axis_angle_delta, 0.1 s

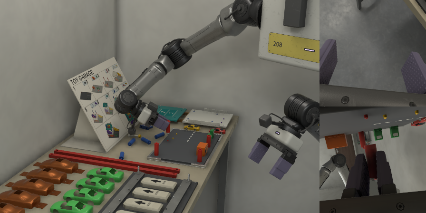R 293 -401 80, -62 61 -49, -70 -71 0, 14. L 466 198 181, 54 -19 -82, -34 -94 0, 94. Base. Camera 1451 893 724, -62 -72 -31, -76 65 2

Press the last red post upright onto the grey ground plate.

right position: 0.0 -0.1 -2.3; rotation: -0.87 -0.48 0.10 0.4; gripper: 0.0
left position: 0.0 0.0 0.0
base: 0.0 0.0 0.0
